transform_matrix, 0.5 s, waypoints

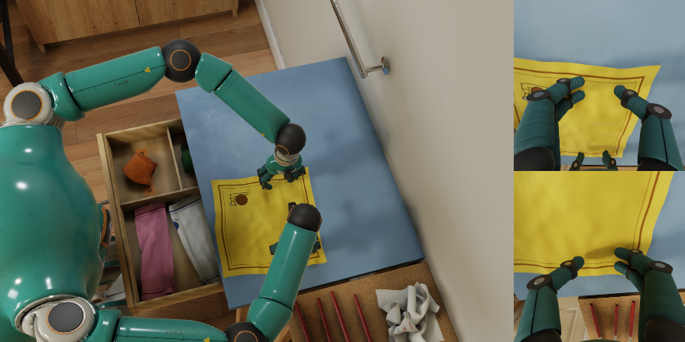R 586 -117 788, 1 0 -100, 100 -4 1, 44, tips 0 -31 146, 12 30 147, -12 30 147. L 605 74 788, -2 0 -100, 100 -7 -2, 42, tips 0 30 146, 12 -29 147, -12 -29 147. Base. Camera 324 -467 2180, 15 38 -91, 96 -26 5
right matrix: 0.042 0.999 0.009 0.586 0.999 -0.042 0.003 -0.117 0.003 0.009 -1.000 0.788; gripper: 0.044; thumb: 0.000 -0.031 0.146; index: 0.012 0.030 0.147; middle: -0.012 0.030 0.147
left matrix: 0.074 0.997 -0.018 0.605 0.997 -0.074 -0.001 0.074 -0.002 -0.018 -1.000 0.788; gripper: 0.042; thumb: 0.000 0.030 0.146; index: 0.012 -0.029 0.147; middle: -0.012 -0.029 0.147
base: 0.000 0.000 0.000

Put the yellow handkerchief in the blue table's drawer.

right matrix: 0.043 0.999 0.011 0.586 0.999 -0.043 0.002 -0.117 0.003 0.011 -1.000 0.777
left matrix: 0.075 0.997 -0.015 0.605 0.997 -0.075 -0.001 0.074 -0.002 -0.015 -1.000 0.778
